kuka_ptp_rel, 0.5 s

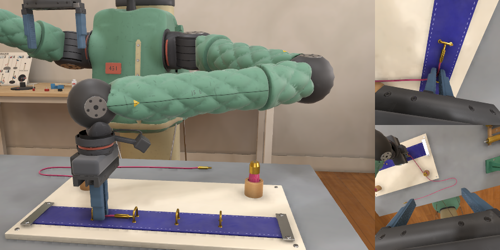R joints 110 29 -86 111 -69 96 -96, 628 18 341, 0 0 -100, 0 -100 0, 110. L joints 82 43 -88 101 83 -88 152, 791 176 27, 0 0 -100, 100 6 0, 8. Torso joints 488. Camera 1350 447 334, -96 -17 -23, -18 98 0

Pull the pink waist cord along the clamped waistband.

L: PTP_REL {A1 0.70, A2 1.35, A3 -0.81, A4 0.36, A5 0.51, A6 0.55, A7 -0.92}
L: GRIP(0.2)
